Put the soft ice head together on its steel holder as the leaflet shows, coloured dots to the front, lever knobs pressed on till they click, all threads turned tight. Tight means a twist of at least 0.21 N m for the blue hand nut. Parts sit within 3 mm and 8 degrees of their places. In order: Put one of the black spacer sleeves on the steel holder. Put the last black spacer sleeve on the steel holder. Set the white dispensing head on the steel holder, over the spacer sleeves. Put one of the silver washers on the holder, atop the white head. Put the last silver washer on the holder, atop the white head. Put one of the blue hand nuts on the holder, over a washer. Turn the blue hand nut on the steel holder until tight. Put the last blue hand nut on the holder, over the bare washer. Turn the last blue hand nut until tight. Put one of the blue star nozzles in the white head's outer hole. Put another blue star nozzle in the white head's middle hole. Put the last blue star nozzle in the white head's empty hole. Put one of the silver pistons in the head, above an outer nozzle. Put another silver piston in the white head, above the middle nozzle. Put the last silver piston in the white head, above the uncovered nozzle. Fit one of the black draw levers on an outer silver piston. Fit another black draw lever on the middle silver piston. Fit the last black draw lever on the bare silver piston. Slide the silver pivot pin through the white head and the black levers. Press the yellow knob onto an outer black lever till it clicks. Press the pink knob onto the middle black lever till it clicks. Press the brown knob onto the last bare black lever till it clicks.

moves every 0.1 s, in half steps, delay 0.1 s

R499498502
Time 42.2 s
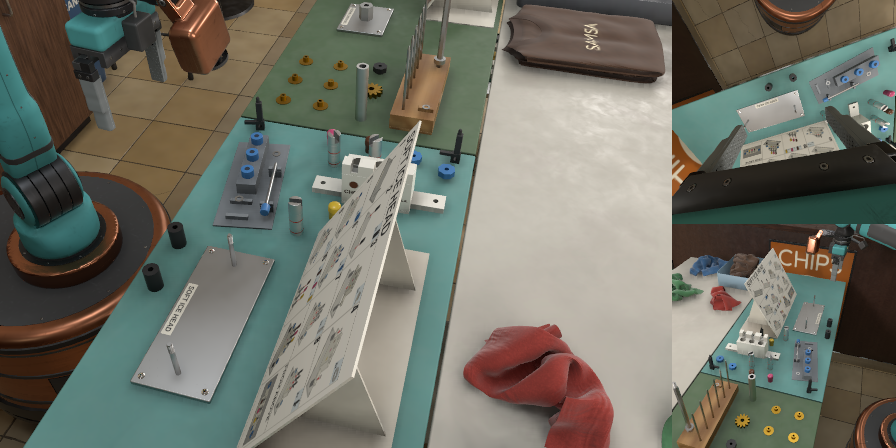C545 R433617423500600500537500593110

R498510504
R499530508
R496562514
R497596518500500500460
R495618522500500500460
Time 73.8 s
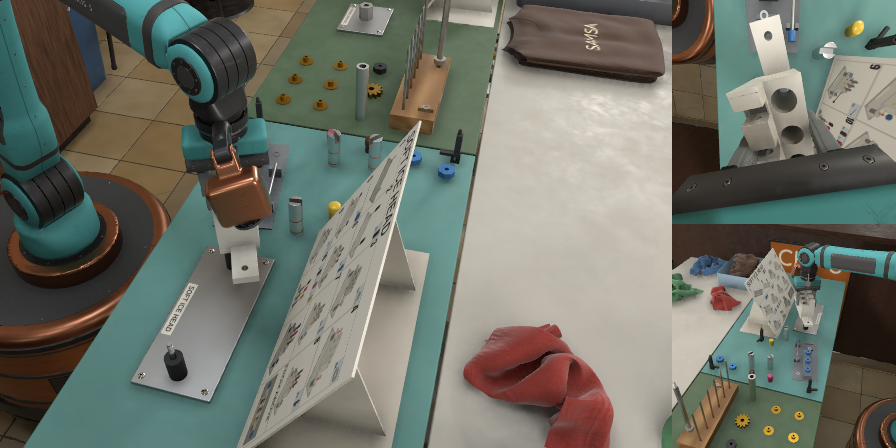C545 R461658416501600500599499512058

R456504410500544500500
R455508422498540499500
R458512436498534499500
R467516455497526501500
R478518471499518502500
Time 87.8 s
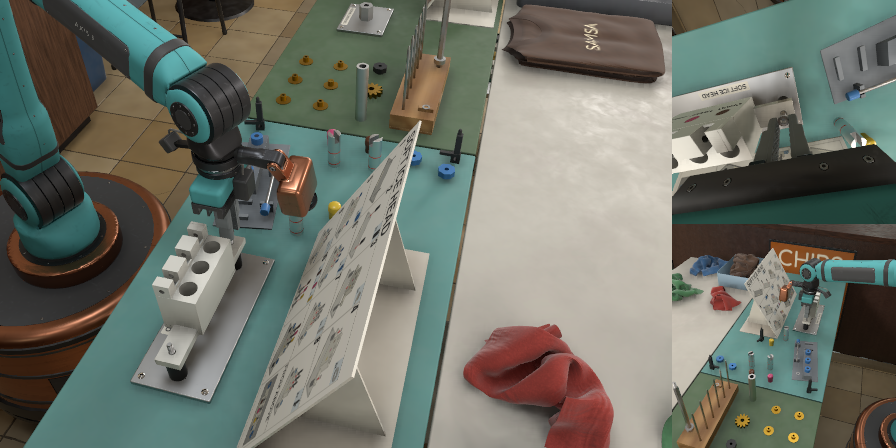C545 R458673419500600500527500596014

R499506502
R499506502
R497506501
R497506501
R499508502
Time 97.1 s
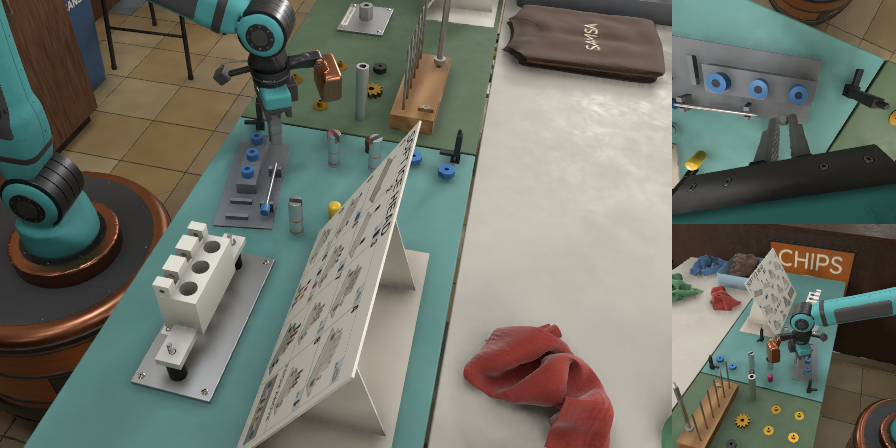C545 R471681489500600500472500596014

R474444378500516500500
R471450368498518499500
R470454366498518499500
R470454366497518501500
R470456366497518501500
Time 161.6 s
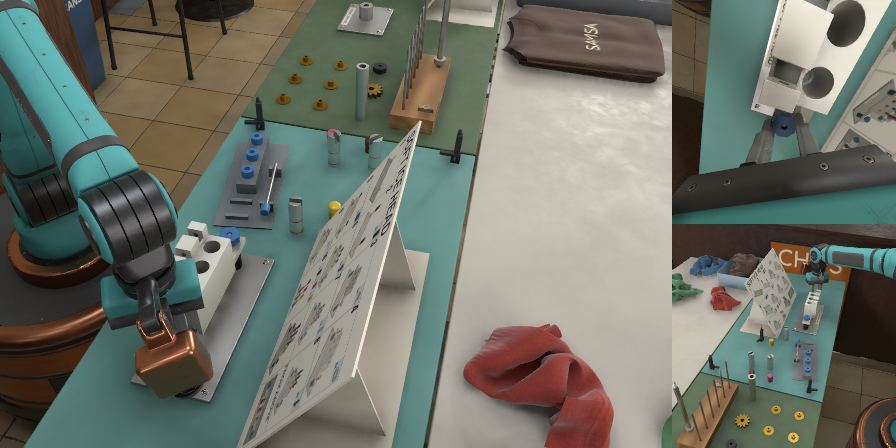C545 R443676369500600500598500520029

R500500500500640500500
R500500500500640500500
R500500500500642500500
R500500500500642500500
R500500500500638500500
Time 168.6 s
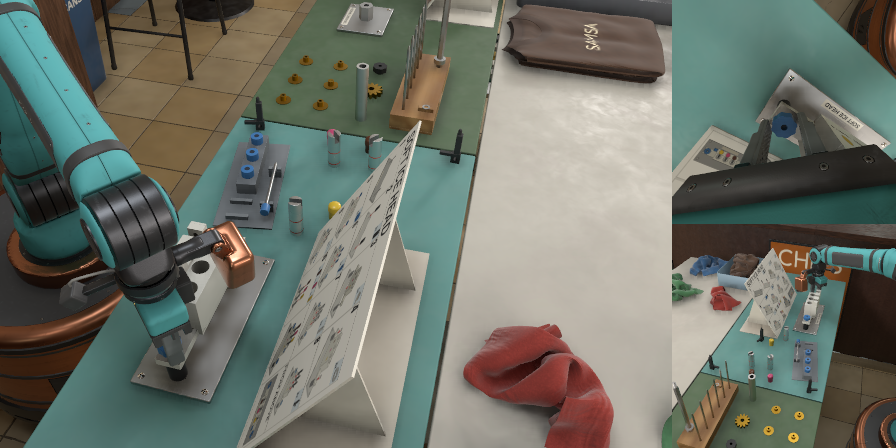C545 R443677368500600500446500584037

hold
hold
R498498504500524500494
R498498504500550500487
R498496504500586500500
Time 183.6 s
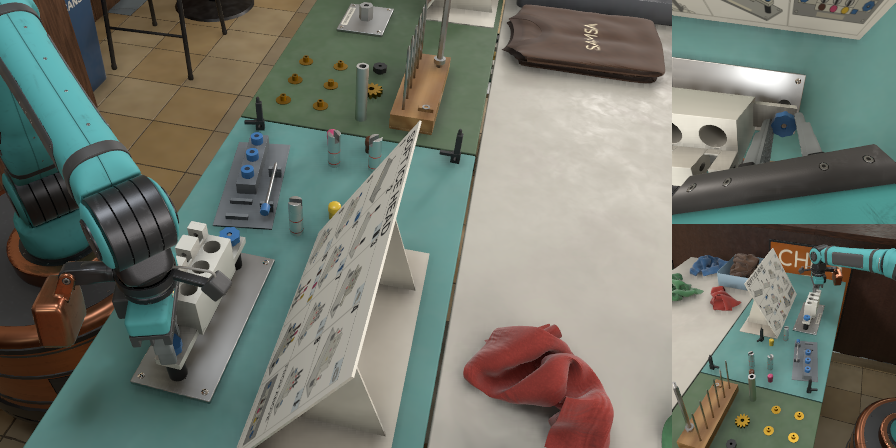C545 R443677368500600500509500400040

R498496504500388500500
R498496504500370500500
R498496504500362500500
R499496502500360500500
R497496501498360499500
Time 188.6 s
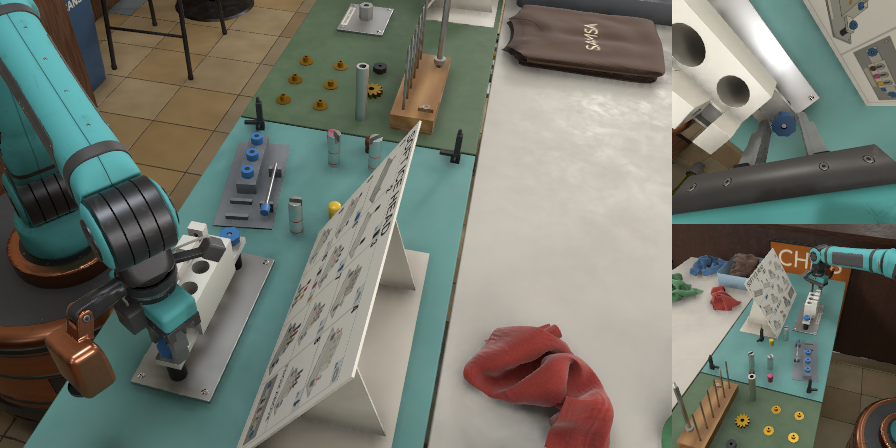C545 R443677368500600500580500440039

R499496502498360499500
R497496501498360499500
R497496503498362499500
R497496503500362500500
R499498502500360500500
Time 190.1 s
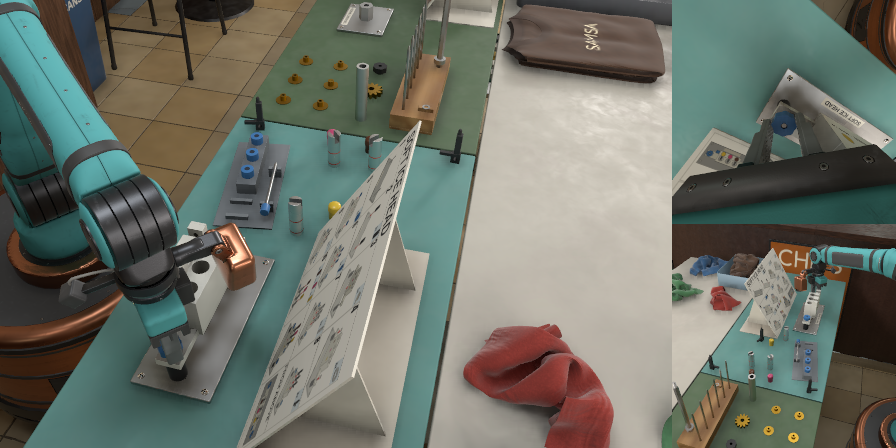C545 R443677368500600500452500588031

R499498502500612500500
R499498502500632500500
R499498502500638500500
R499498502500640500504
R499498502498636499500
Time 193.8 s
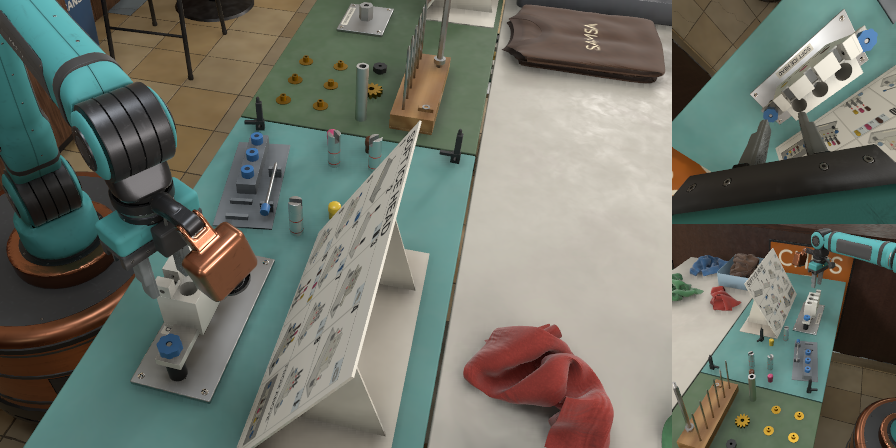C545 R445654381500600500567500574040

R519496645
R518496647
R519500645
R519506645
R518516642
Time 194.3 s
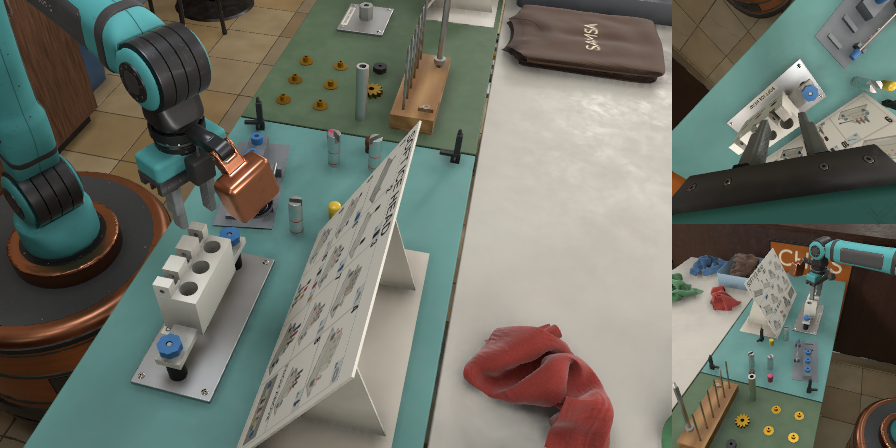C545 R450654411500600499567500574040

R517532638
R516548635
R518558632
R518562632
R519562630
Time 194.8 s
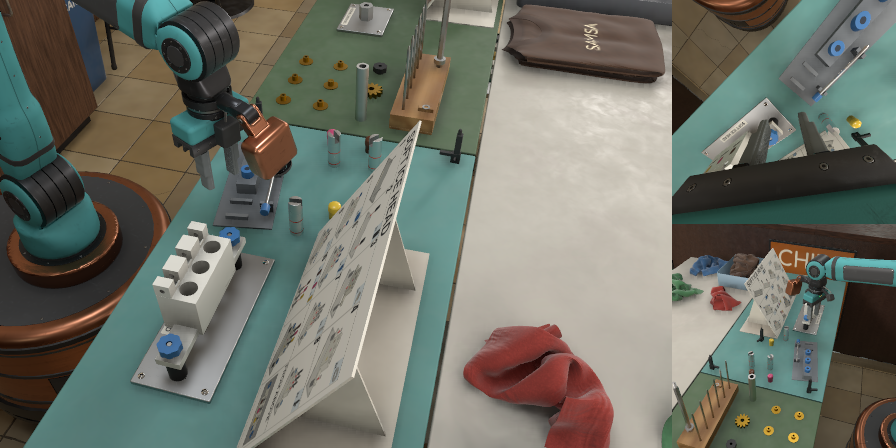C545 R454663439500600499567501574040

R517562629
R514556619
R513550603
R510538578
R508526553
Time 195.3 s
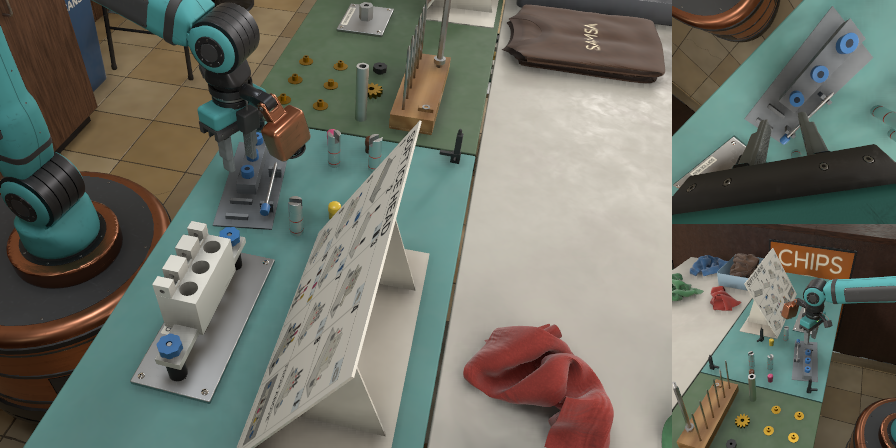C545 R458675464500600499567501574040

R503512529
hold
hold
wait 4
R498498499
hold
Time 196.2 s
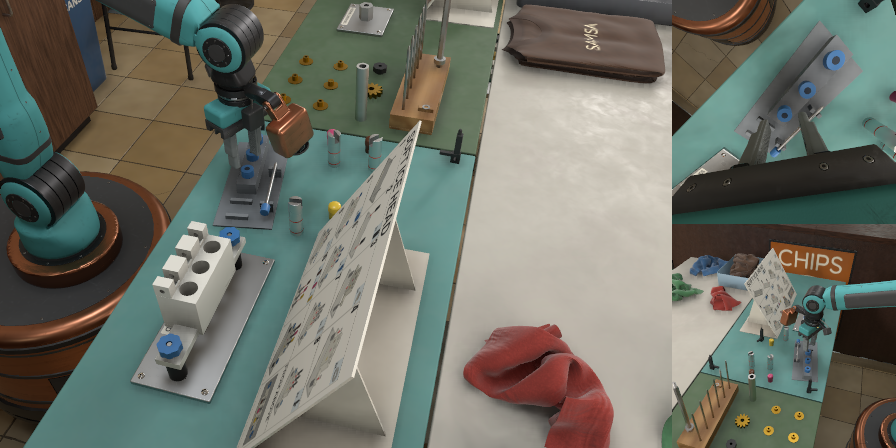C545 R459678469500600500567500574040

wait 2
R498510499
R498520499
R499528497
R500528500
R500524500
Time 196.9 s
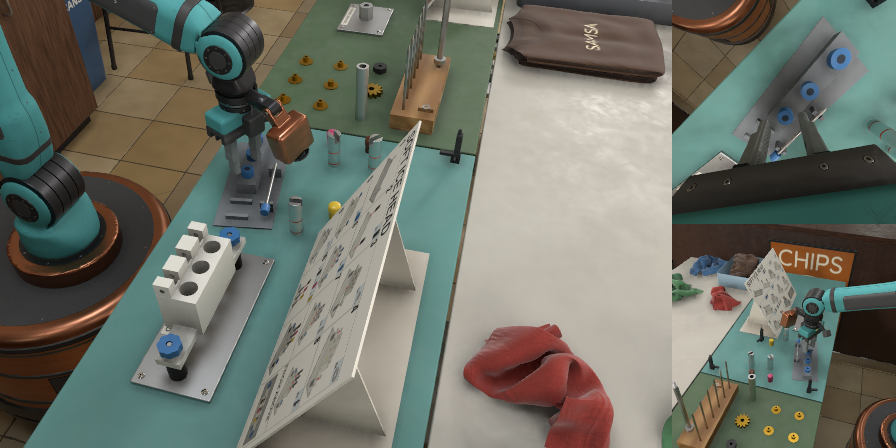C545 R459681469500600500567500574040

R500520500
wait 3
R497498501
hold
hold
R499498502
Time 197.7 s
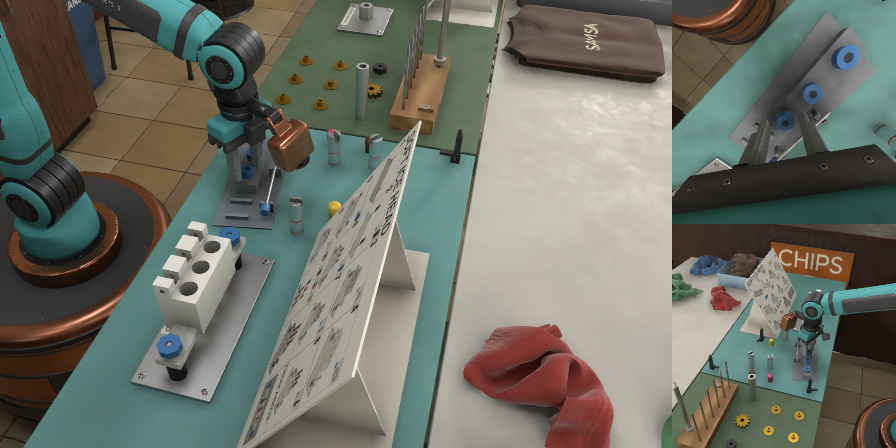C545 R459685469500600500567500574040

R501498503500500500461
hold
hold
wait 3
R499478502
R498458499
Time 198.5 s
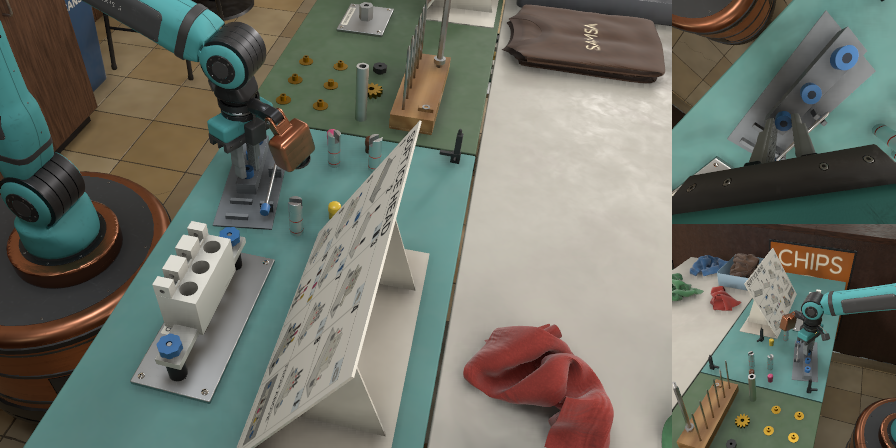C545 R459685469500600500567500574022

R496430483500496500500
R495416461500492500500
R495414430500486500500
R492424405500480500500
R493434388500478500500
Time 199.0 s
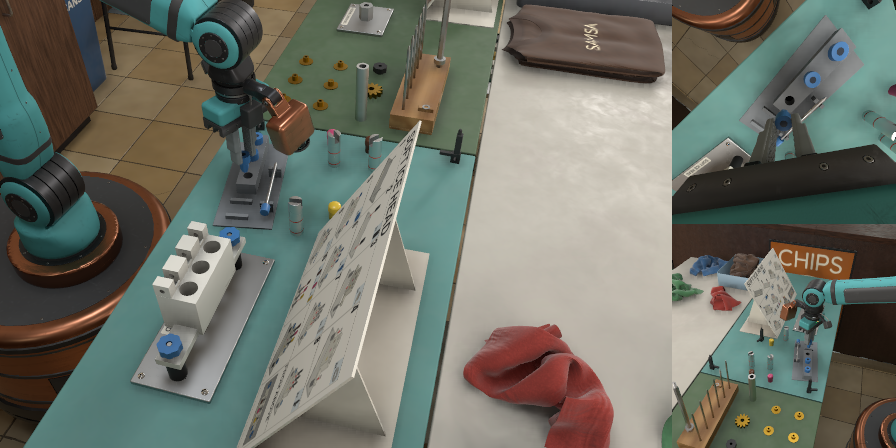C545 R459672464500600500564500576022

R491438383500476500500
R492438381500476500500
R489438382497476501500
R492438381497476501500
R492440381497476501500
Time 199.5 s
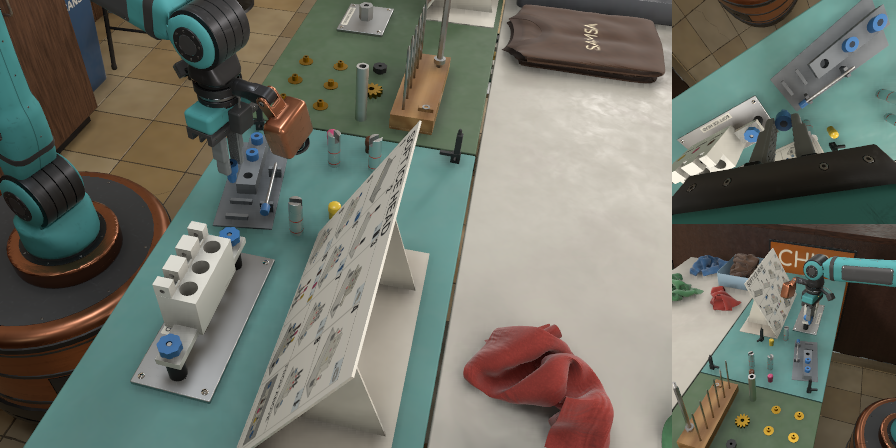C545 R457658440501600501550499586022

R492442381500476500500
R492450381500476500500
R489468387500478500500
R492490397498480499500
R494522423498484499500
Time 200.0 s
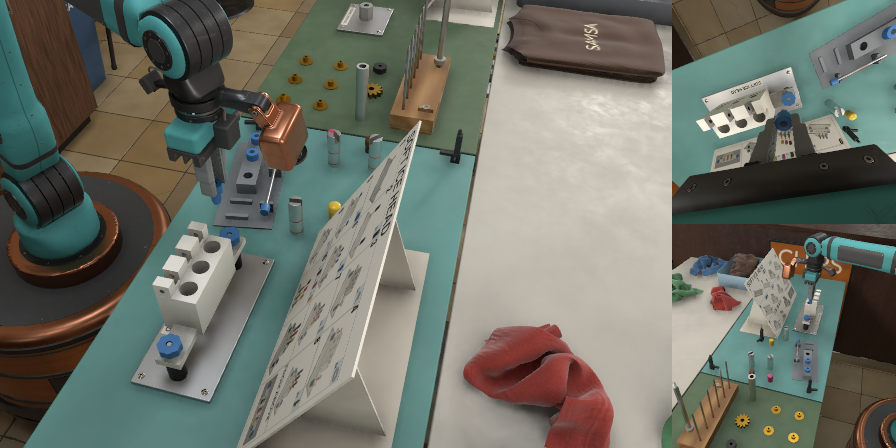C545 R456647414501600501534499594022

R495544450498490499500
R497550477
R499540491
R498522499500498500500
R499508502
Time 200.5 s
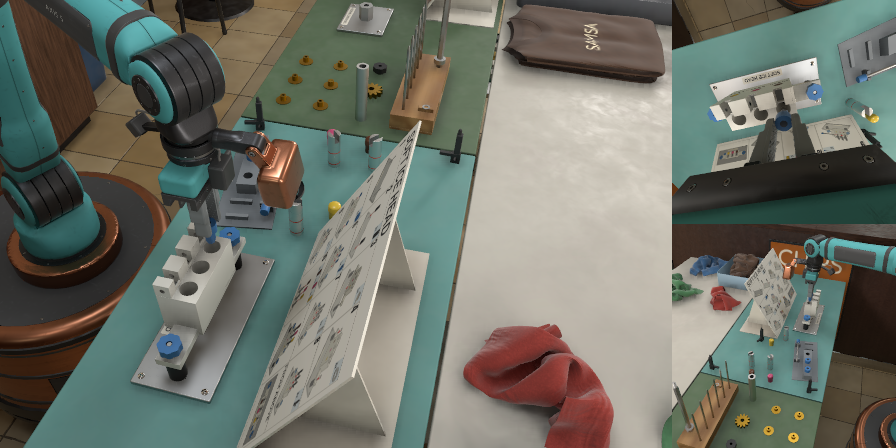C545 R455655403501600501527499596022

hold
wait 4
R500496504
hold
hold
R498498504
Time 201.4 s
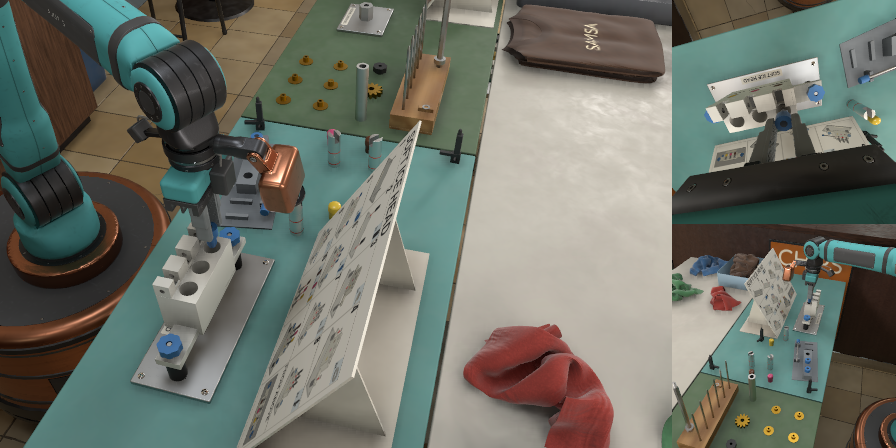C545 R455656403501600501527499596022

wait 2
R499500502
R499504502
R497508501497500501500
R497510503
R498510504
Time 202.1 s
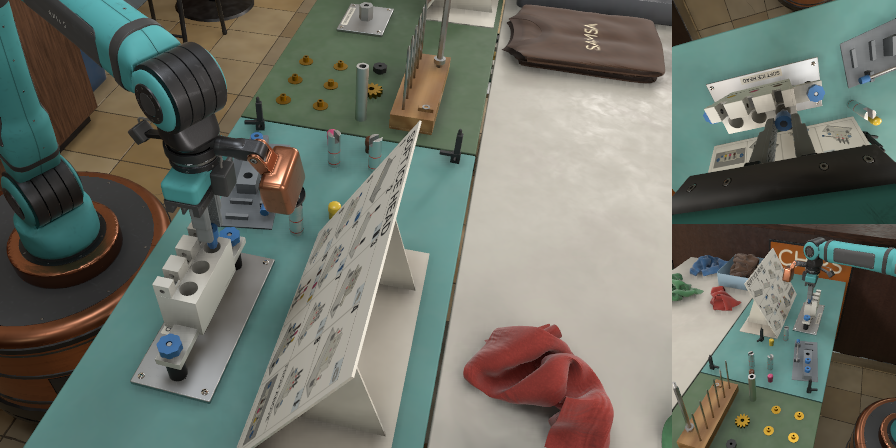C545 R455657403501600501527499596022

R498510504
R499510502
R499510502
R499510502
R499510502
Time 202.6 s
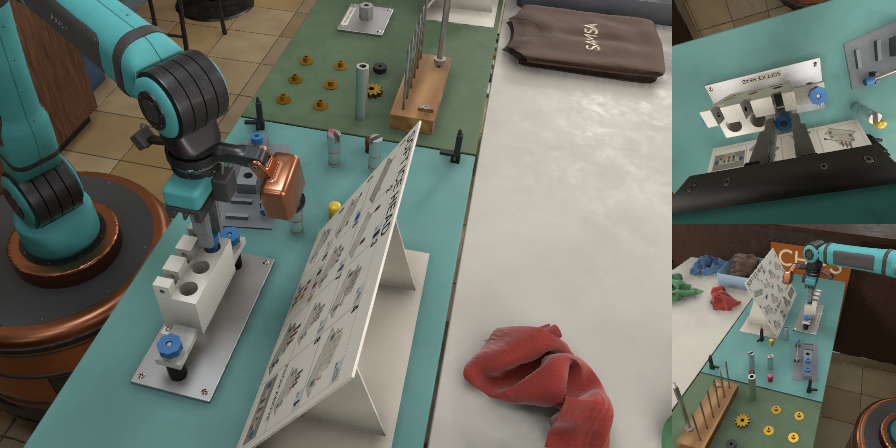C545 R455660403500600500527500596022

R499510502
R499508502
R498508504
R498506504
R498506504
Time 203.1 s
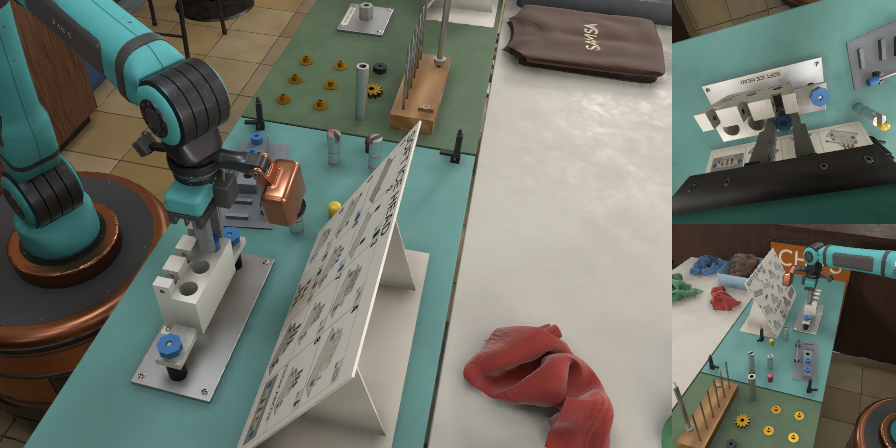C545 R455663403500600500527500596022

R499506502
hold
R499502502
hold
hold
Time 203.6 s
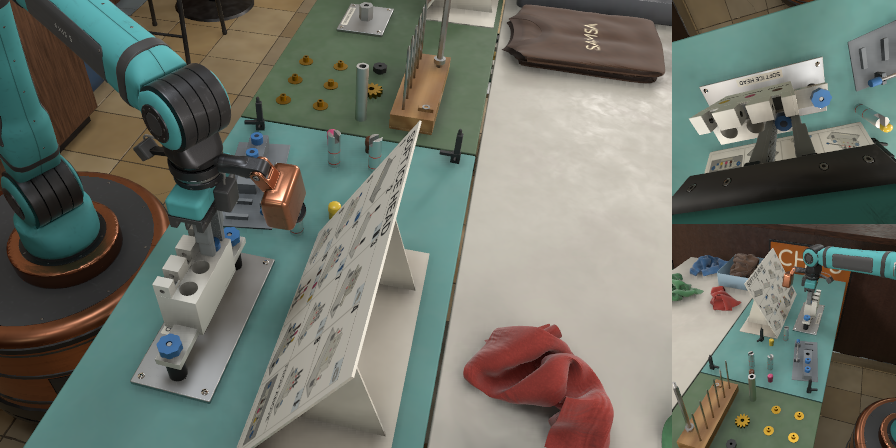C545 R455664403500600500527500596022

hold
R499498502500500500510
R499498502500500500509
hold
hold
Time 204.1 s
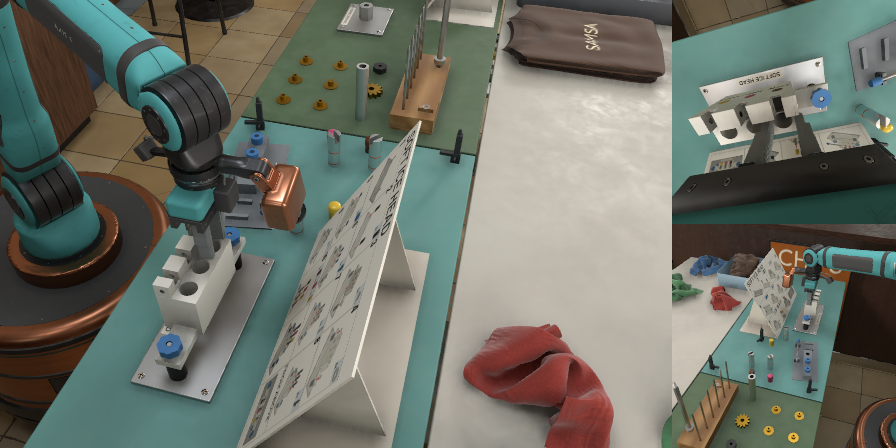C545 R455664403500600500527500596031

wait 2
R498478504
R499460508
R499442523
R501440544500498500507
R504456578
R506478605500496500500
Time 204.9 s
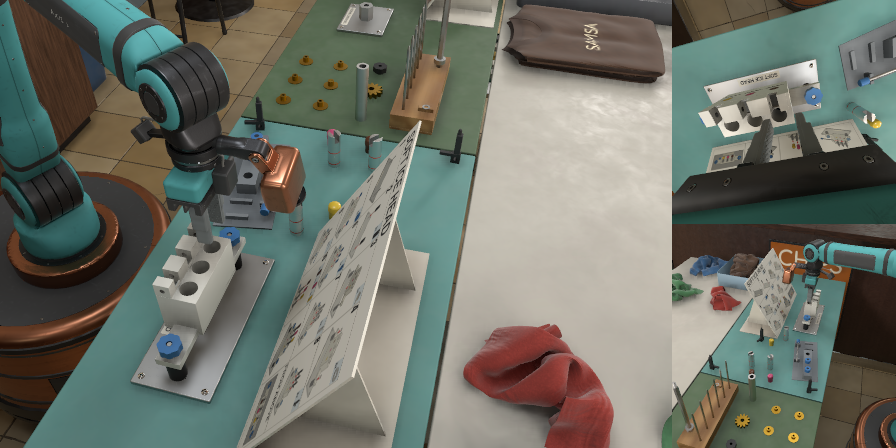C545 R455657406500600500527500596038

R506504624500494500500
R506520629500494500500
R504534628500494500500
R505542626500494500500
R505546626501494498500
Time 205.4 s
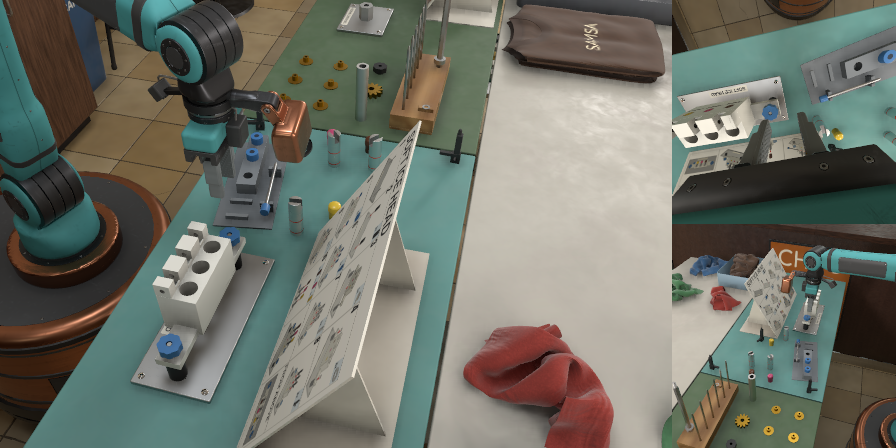C545 R457658430500600499523501597038

R505548626503494499500
R506546624503494499500
R506546624502494501500
R506546624500494500500
R504546623500494500500
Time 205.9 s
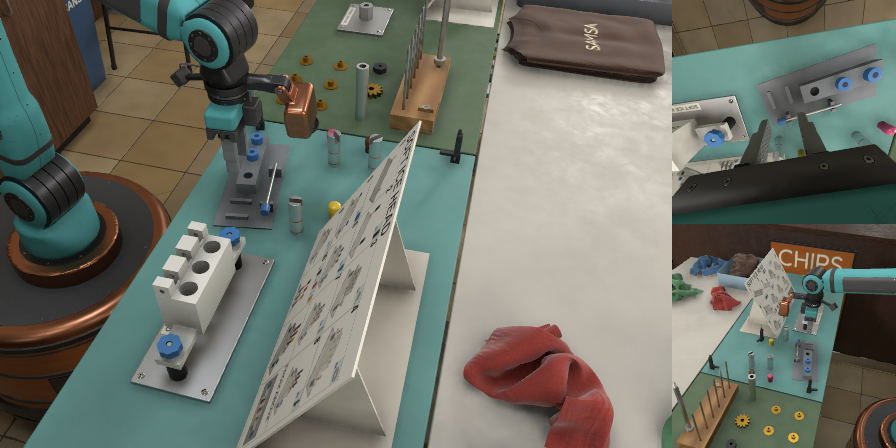C545 R459668456500600500518500598038

R505542611
R503536595503496499500
R503526569
R501518548
hold
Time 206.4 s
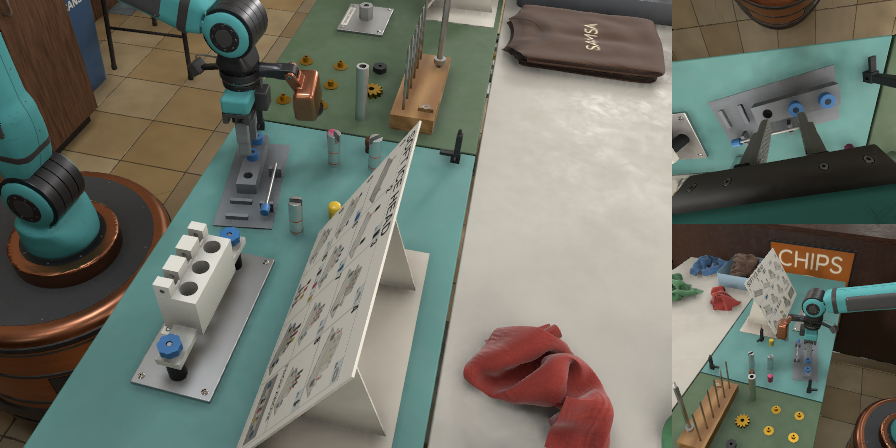C545 R460677478500600499515501599038

hold
hold
R499498502
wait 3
R498498499
hold
R496498498
hold
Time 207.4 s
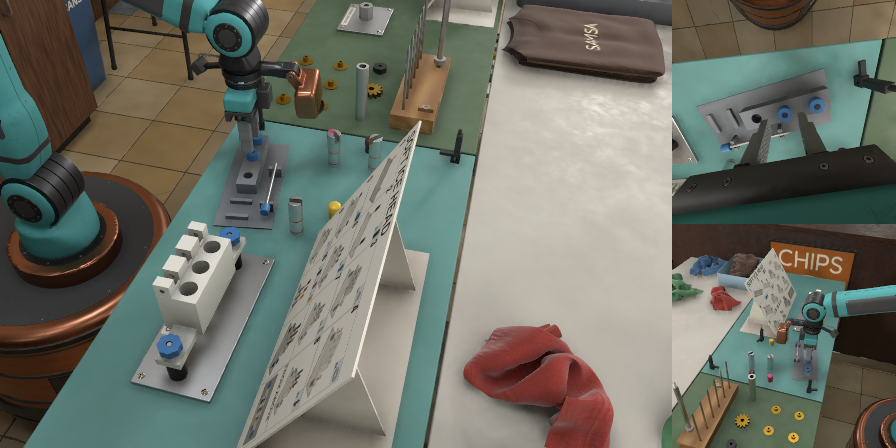C545 R460678481500600500515500599038

R498498499
hold
hold
R498508499
R497520501
R497528501
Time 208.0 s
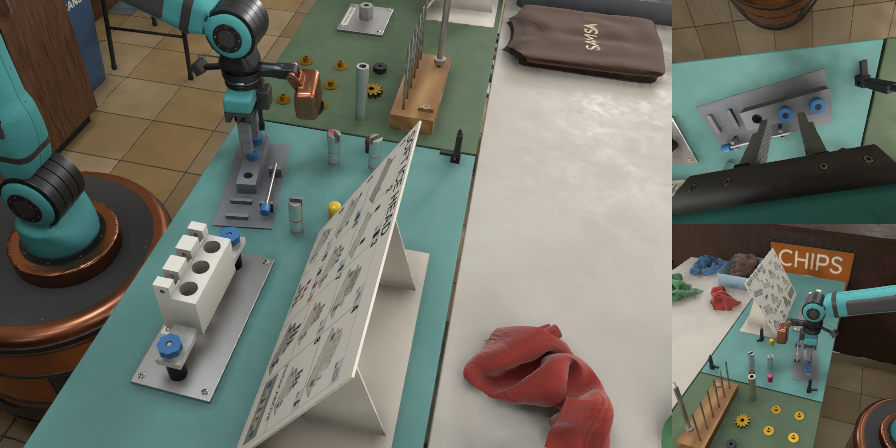C545 R460679481500600500515500599038

R497530501
R497524501
R498518499
hold
hold
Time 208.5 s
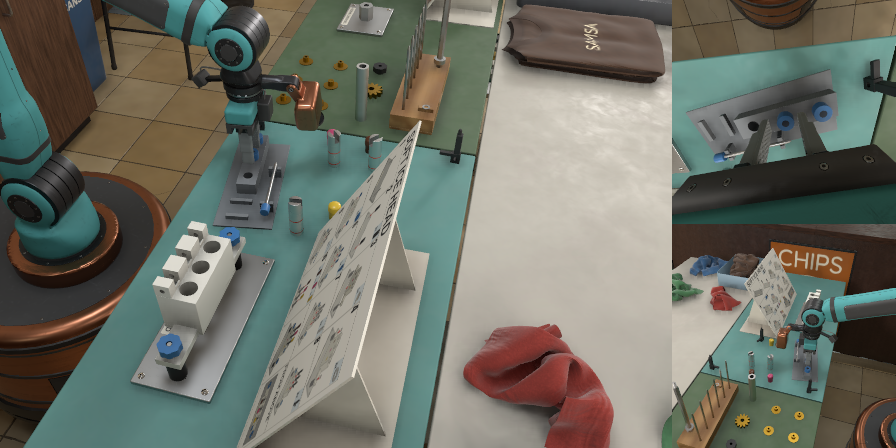C545 R460684481500600500515500599038

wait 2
R498498504
R498498504498498499463
R498498504
hold
R499498502500500500500
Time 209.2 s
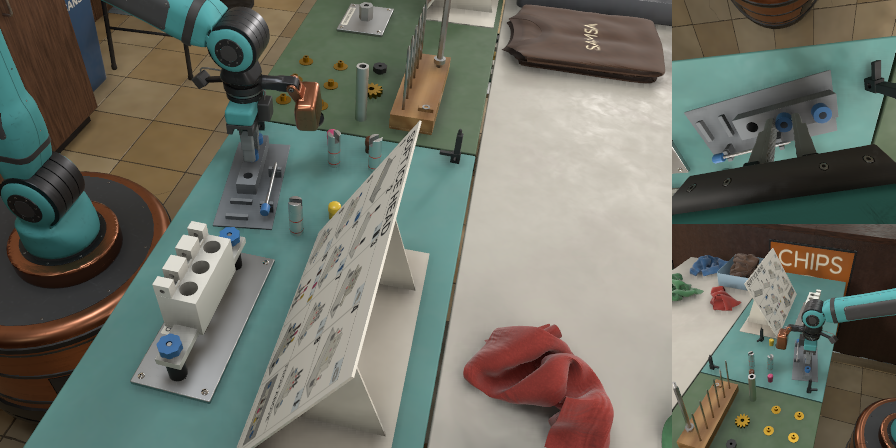C545 R460685482500600500514500599022

hold
hold
R498476499
R498452495
R495426476
R495416450500502500500
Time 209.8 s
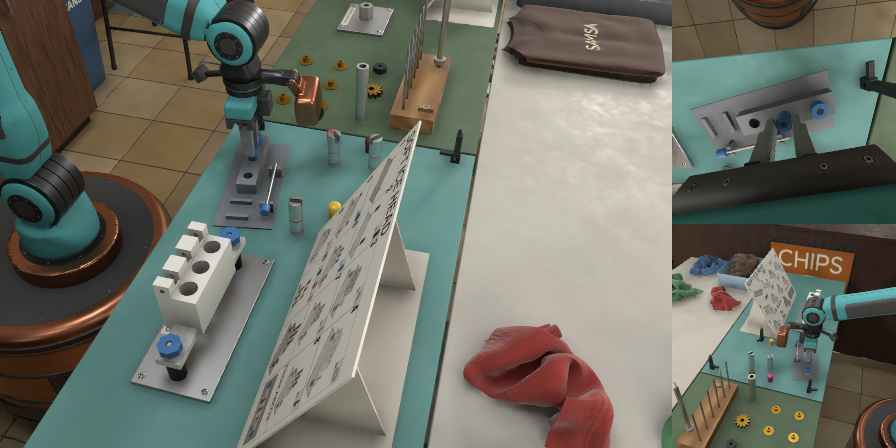C545 R460680481500600500514500599022

R492422416500504500500
R490432391500506500500
R486440375500506500500
R487444368500506500500
R485446367497506501500
